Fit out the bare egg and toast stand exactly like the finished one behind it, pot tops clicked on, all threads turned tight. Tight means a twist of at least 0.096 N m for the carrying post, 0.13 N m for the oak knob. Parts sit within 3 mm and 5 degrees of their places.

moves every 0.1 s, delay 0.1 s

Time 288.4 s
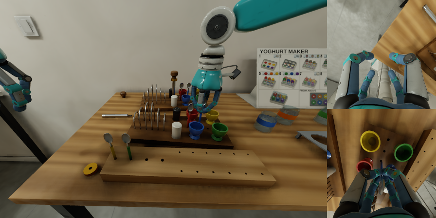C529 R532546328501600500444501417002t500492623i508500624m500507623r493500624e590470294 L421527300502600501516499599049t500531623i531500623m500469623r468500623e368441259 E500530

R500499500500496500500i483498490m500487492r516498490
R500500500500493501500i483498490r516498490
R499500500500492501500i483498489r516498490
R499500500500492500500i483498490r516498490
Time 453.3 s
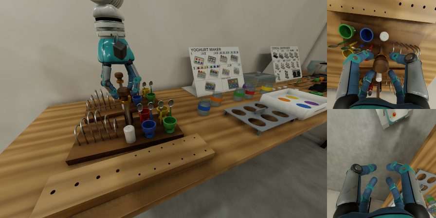C529 R602524265500600500508500600034t500477623i524500623m500524623r477500623e634453203 L471529326501600501468501405050t500532623i532500623m500469623r469500623e401458319 E524530

L497478499500490500500
L491482499500480500500
L485489498500470500500
L482494498500466499500
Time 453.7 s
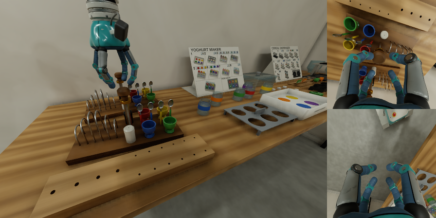C529 R602524265500600500508500600034t500477623i524500623m500524623r477500623e634453203 L469522326501600501490501400050t500532623i532500623m500469623r469500623e398454317 E524530

L481497498500465499500
L481498498499465500500
L481499498499465500500e484493488
L481499498500465500500
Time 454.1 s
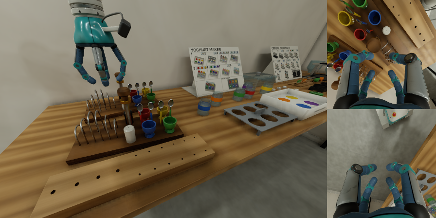C529 R602524265500600500508500600034t500477623i524500623m500524623r477500623e634453203 L461521326501600500541500409050t500532623i532500623m500469623r469500623e391453313 E524530

L481499498500465500500
L481500498500465500500
L481500498500465499500
L482501498500465499500
